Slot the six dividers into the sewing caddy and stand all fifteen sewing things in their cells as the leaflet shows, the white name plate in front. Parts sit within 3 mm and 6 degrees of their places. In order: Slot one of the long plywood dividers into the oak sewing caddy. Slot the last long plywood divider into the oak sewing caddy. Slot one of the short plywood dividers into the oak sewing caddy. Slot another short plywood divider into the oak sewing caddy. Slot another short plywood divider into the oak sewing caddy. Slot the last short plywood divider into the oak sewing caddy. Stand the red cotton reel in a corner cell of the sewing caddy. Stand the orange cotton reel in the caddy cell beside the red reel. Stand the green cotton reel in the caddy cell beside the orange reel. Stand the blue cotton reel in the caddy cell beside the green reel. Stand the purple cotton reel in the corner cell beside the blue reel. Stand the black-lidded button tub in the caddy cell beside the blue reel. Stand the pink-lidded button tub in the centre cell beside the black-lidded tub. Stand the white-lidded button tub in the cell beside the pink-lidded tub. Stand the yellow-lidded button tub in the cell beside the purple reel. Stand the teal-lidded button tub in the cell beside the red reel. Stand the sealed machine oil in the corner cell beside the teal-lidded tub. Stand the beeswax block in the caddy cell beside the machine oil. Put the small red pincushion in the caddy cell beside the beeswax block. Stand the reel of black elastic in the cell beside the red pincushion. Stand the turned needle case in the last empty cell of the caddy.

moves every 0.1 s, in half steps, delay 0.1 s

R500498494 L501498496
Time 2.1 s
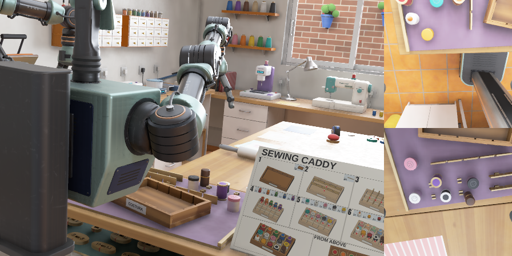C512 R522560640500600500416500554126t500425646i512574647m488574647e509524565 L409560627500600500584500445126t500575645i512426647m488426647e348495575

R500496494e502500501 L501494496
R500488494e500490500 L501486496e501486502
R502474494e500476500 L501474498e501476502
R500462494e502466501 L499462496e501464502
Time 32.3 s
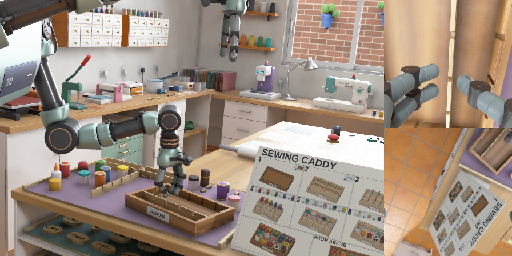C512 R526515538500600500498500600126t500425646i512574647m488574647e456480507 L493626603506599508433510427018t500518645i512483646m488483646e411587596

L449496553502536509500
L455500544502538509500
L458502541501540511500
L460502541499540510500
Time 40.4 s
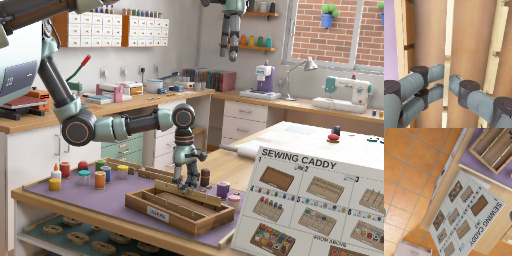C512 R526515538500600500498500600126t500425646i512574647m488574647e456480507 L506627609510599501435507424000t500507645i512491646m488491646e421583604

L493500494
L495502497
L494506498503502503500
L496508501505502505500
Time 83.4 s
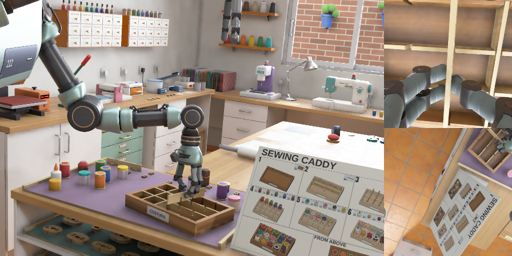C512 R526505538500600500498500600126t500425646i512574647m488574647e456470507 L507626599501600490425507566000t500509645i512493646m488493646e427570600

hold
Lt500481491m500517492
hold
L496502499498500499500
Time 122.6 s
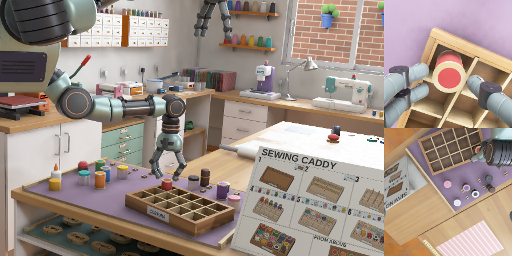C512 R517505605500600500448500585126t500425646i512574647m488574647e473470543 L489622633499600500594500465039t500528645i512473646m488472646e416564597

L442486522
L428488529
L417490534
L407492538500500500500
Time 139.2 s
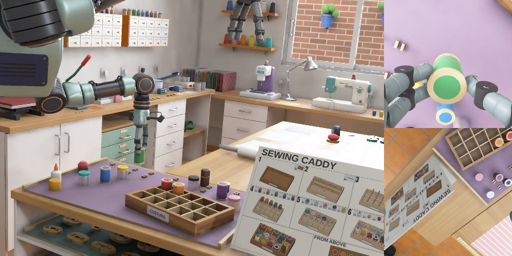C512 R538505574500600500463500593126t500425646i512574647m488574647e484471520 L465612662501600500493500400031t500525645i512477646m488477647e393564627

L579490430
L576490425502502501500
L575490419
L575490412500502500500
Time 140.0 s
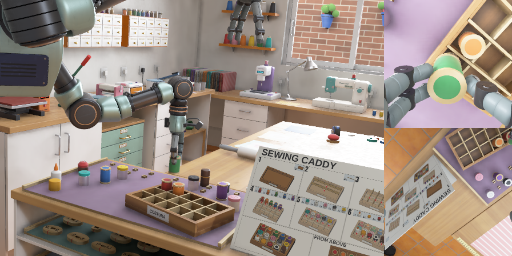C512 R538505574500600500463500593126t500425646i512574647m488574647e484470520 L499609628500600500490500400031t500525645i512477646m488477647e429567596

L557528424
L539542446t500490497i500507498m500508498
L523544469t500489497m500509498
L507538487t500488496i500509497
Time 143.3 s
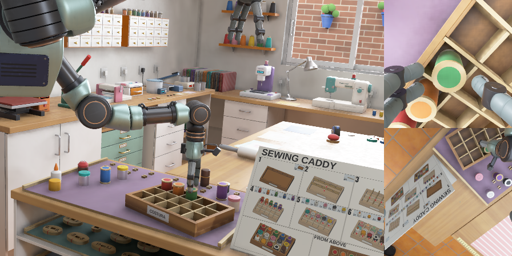C512 R538505574500600500463500593126t500425646i512574647m488574647e484470520 L509623616500600501490501401050t500534645i512467647m488467647e433566588

L438482562
L423492579499498502500
L417496586
L416498583500498500500
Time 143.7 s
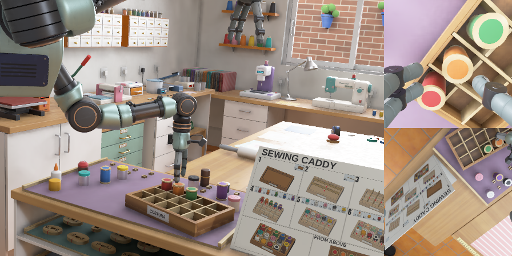C512 R538505574500600500463500593126t500425646i512574647m488574647e484470520 L495621631500600501491501400050t500534645i512467647m488467647e422570598

L413500578500498500500
L409500571500498500500
L408500565500498500500
L409500557500498500500
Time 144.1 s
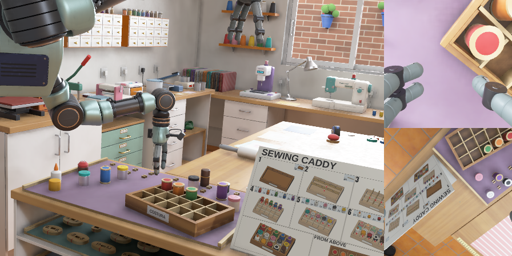C512 R538505574500600500463500593126t500425646i512574647m488574647e484471520 L479621644500600501492501400050t500534645i512467647m488467647e409572608

L409500548500498500500
L406500541500498500500
L412498537498498499500
L413498533
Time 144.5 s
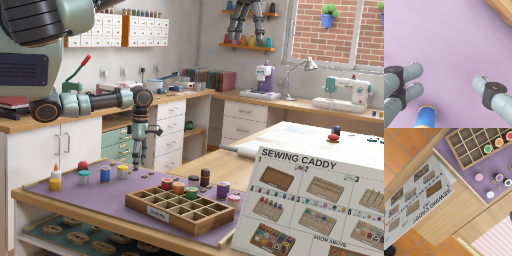C512 R538505574500600500463500593126t500425646i512574647m488574647e484471520 L458622656500600500493500400050t500534645i512467647m488467647e385567623

L416500528500498500500
L421502525
L425504524500498500500
L432506521
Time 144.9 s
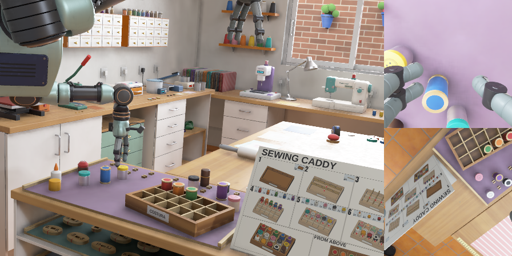C512 R538505574500600500463500593126t500425646i512574647m488574647e484471520 L444622661500600500494500400050t500534645i512467647m488467647e371559630

L444510516
L460512510
L474514505
L487508501
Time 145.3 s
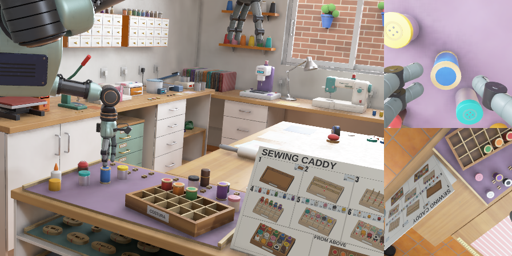C512 R538505574500600500463500593126t500425646i512574647m488574647e484471520 L433625664500600500495500400050t500534645i512467647m488467647e361549635

hold
hold
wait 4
L501496496
hold
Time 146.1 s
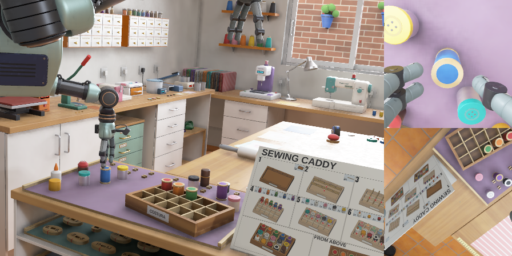C512 R538505574500600500463500593126t500425646i512574647m488574647e484471520 L433626665500600500495500400050t500534645i512467647m488467647e360549635

hold
L499498498
hold
L499504498
L499516498
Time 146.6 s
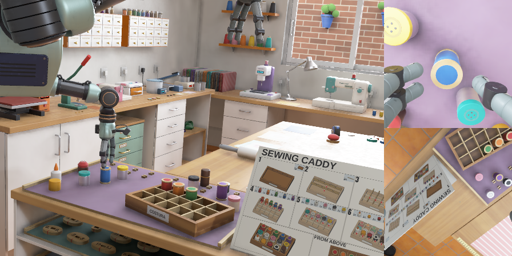C512 R538505574500600500463500593126t500425646i512574647m488574647e484471520 L433626664500600500495500400050t500534645i512467647m488467647e360549635

L499524498t500499500i500501500m500502500
L499526498t500494499i500504499m500505499
L499520498t500495500i500505500m500506500
L497516497t500495500i500505500m500505500
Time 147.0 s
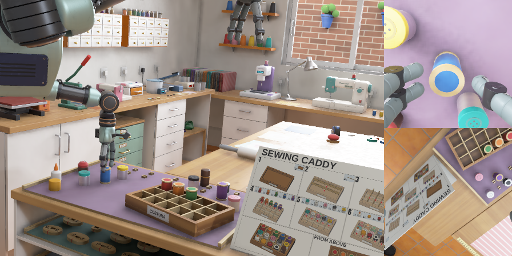C512 R538505574500600500463500593126t500425646i512574647m488574647e484471520 L433630664500600500495500400048t500533645i512468646m488468647e362553632

L499508498t500496500i500504500m500505500
Lt500496500i500504500m500505500
L499498498t500496500i500504500m500505500
Lt500496500i500504500m500505500
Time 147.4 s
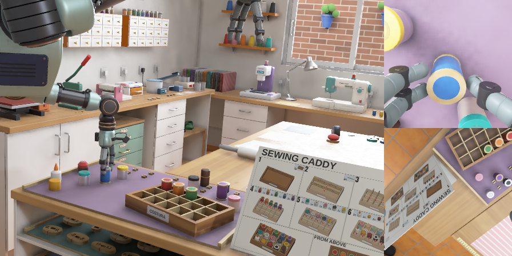C512 R538505574500600500463500593126t500425646i512574647m488574647e484471520 L433633664500600500495500400036t500527645i512473646m488474647e363555631

Lt500501500i500504500m500501500
Lt500501500i500504500
Lt500499500i500499500m500502499
Lt500493498i500502499m500505498
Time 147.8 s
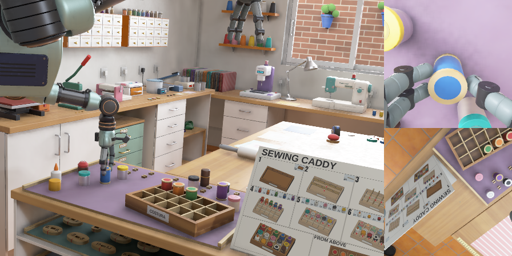C512 R538505574500600500463500593126t500425646i512574647m488574647e484471520 L433633664500600500495500400033t500527645i512477646m488476647e362555631

Lt500488497i500505499m500508498
Lt500490497i500506498
Li500506498m500508498
Li500507498m500509498
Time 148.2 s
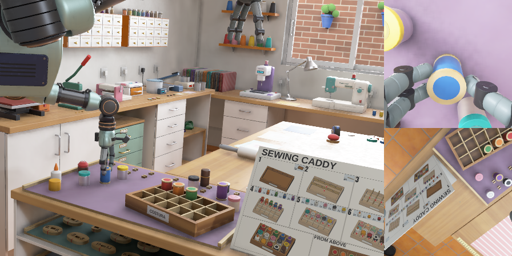C512 R538505574500600500463500593126t500425646i512574647m488574647e484471520 L433633664500600500495500400030t500524645i512477646m488477647e362555631

Lt500491498
hold
L499490498t500490497
L499476498
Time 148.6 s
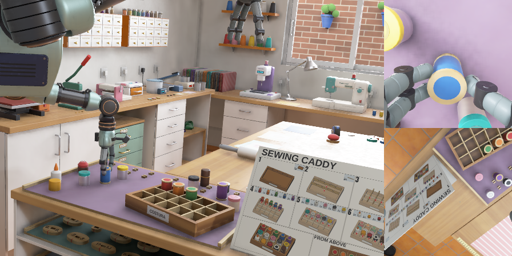C512 R538505574500600500463500593126t500425646i512574647m488574647e484471520 L433633664500600500495500400030t500524645i512477646m488477647e362555631

L510464492
L534458482i500507498m500510497
L557458474t500489496
L577460467i500508498
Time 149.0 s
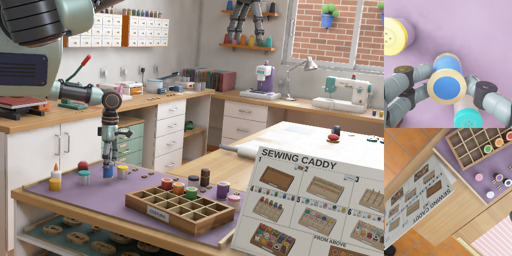C512 R538505574500600500463500593126t500425646i512574647m488574647e484471520 L439625662501600500495500400030t500524645i512477646m488477647e365555632

L586466463
L589468459500502500500t500489497
L587470459t500488497m500511497
L585472460t500488496
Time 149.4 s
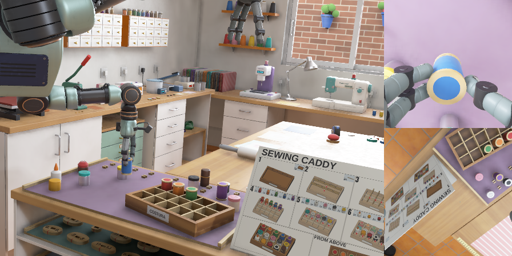C512 R538505574500600500463500593126t500425646i512574647m488574647e484471520 L455620656501600500494500400030t500524645i512477646m488477647e378564626

L588472455500502500500i500509498
L589472453
L590472447502502501500
L592470442502502501500
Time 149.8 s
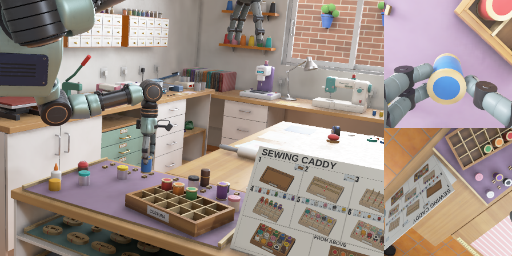C512 R538505574500600500463500593126t500425646i512574647m488574647e484471520 L473615647500600500493500400030t500524645i512477646m488477647e398570616

L587468436
L589466428500502500500
L584468425
L583468423501502498500
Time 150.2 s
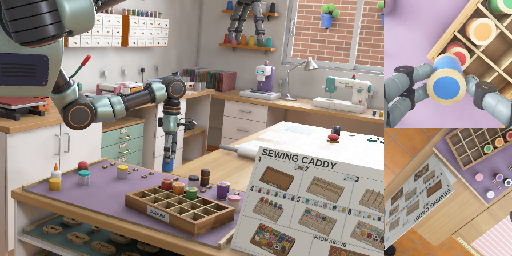C512 R538505574500600500463500593126t500425646i512574647m488574647e484471520 L492609634500600500492500400030t500524645i512477646m488477647e418570604

L579472420501502498500
L580476416
L575488419500502500500
L570504423
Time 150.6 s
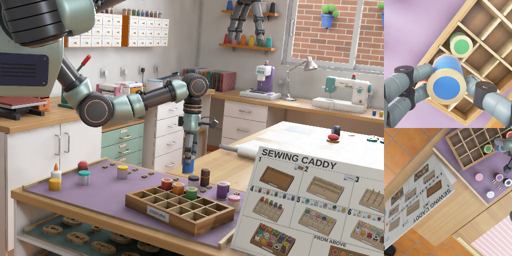C512 R538505574500600500463500593126t500425646i512574647m488574647e484470520 L511604616500600500490500400030t500524645i512477646m488477647e437563589

L556526436
L539542452
L522550471
L512556485
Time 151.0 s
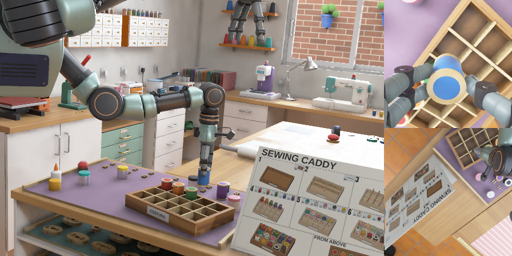C512 R538505574500600500463500593126t500425646i512574647m488574647e484470520 L520612606500600500490500400030t500524645i512477646m488477647e444558583

L504550491
L499536496
L497520497
hold
